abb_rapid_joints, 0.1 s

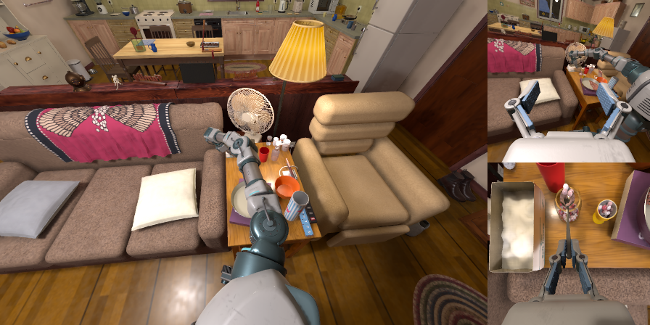R joints 94 65 -125 43 -90 89 134, 345 -749 127, -52 -24 -82, -42 91 0, 8. L joints 57 43 -8 100 -53 78 -26, 476 193 531, 6 -100 -7, -98 -7 17, 96. Torso joints 296. Base. Head -72 50. Camera 63 -76 915, 19 -61 -77, -95 -31 0
T_ROB_R: MoveAbsJ [94.3,65.4,-124.5,43.4,-90.0,89.2,133.7], vmax, fine, tool0;
T_ROB_R: g_MoveTo 7.7;
T_ROB_L: MoveAbsJ [56.6,43.0,-8.2,100.2,-53.1,78.3,-25.6], vmax, fine, tool0;
T_ROB_L: g_MoveTo 96.0;
Set_torso [295.8];
Set_base [0.0,0.0,0.0];
Set_head [-72.1,50.1];

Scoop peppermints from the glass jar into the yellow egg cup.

T_ROB_R: MoveAbsJ [89.6,63.0,-122.7,45.4,-96.6,91.6,134.6], vmax, fine, tool0;
T_ROB_R: g_MoveTo 0.0;
T_ROB_L: MoveAbsJ [56.6,43.0,-8.2,100.3,-53.1,78.3,-25.6], vmax, fine, tool0;
Set_base [0.1,0.2,0.0];
Set_head [-72.0,50.1];
